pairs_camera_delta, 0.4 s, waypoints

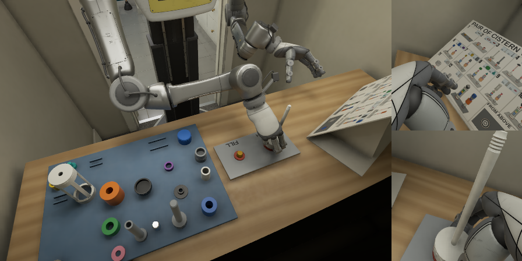R 256 29 674, 36 50 79, 25 76 -60, 50, tips 13 18 134, 26 85 136, 7 84 135, -11 46 60. L 393 -198 728, 25 95 -17, -96 23 -13, 104, tips 9 10 133, 25 -112 135, 6 -113 135, -11 -113 131. Base. Camera 600, -3 -61 -79

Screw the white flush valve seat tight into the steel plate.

R: position x=+0 y=-2 z=+2 rotation rx=+1.5 ry=+26.7 rz=+34.8 grip=-14 thumb thumb_x=+0 thumb_y=+12 thumb_z=-2 index index_x=-2 index_y=-9 index_z=-1 middle middle_x=-1 middle_y=-9 middle_z=-2 ring ring_x=+0 ring_y=-1 ring_z=+2 | L: position x=+0 y=+0 z=+0 rotation rx=-0.3 ry=+0.4 rz=+0.8 index index_x=+0 index_y=+0 index_z=+0 middle middle_x=+0 middle_y=+0 middle_z=+0 | base forward=+0 left=+0 turn_left=+0.0
